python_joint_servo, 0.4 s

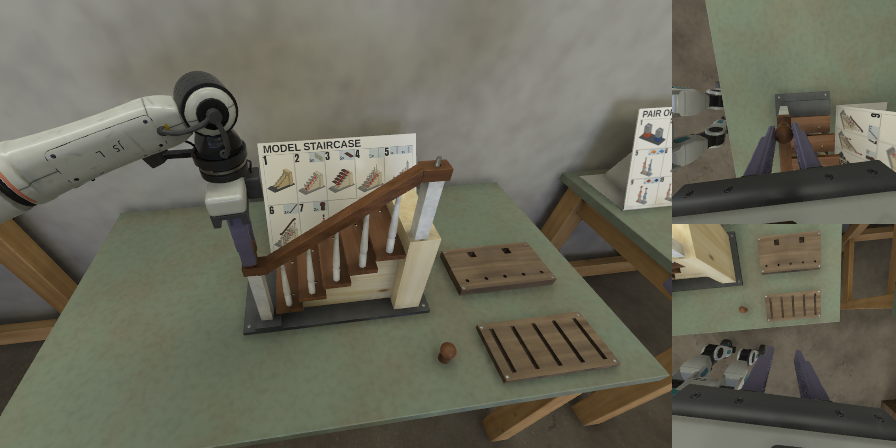R joints 117 74 -98 108 -77 105 36, 389 -380 1078, 0 0 -100, 1 -100 0, 38. L joints 80 40 -75 95 -97 100 162, 490 200 961, 0 0 -100, 95 32 0, 30. Torso joints 385. Base. Head 6 43. Camera 152 9 1359, 73 8 -68, 11 -99 0
right.servo_j([2.043, 1.288, -1.705, 1.894, -1.340, 1.835, 0.622])
right.gripper.move(0.038)
left.servo_j([1.400, 0.696, -1.301, 1.653, -1.690, 1.742, 2.826])
left.gripper.move(0.030)
torso.move(0.385)
base.move(0.000, 0.000, 0.000)
head.move(0.106, 0.752)

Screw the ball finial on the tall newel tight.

left.servo_j([1.404, 0.697, -1.307, 1.654, -1.688, 1.739, 2.617])
left.gripper.move(0.025)
head.move(0.105, 0.755)
